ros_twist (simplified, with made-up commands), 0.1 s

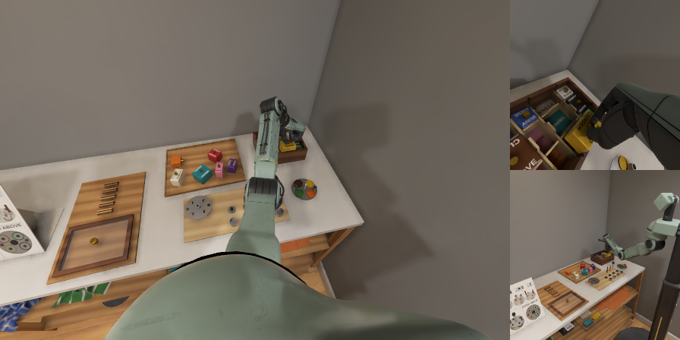R 713 -411 126, 1 0 -100, 9 -100 0, 0, tips 19 43 148, 22 69 149, 8 52 83, -13 43 76. Base. Head -19 52. Camera 102 -25 785, 59 -20 -78, -33 -95 0

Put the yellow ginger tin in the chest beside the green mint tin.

twist: {linear: {x: 0.003, y: -0.001, z: -0.086}, angular: {x: 0.00, y: 0.00, z: 0.00}}
gripper: {position: 0.000}
thumb: {thumb_x: 0.000, thumb_y: 0.000, thumb_z: 0.000}
index: {index_x: 0.000, index_y: 0.000, index_z: 0.000}
middle: {middle_x: 0.000, middle_y: 0.000, middle_z: 0.000}
ring: {ring_x: 0.000, ring_y: 0.000, ring_z: 0.000}
cmd_vel: {linear: {x: 0.000, y: 0.000}, angular: {z: 0.00}}
head: {pan: 0.00, tilt: 0.00}
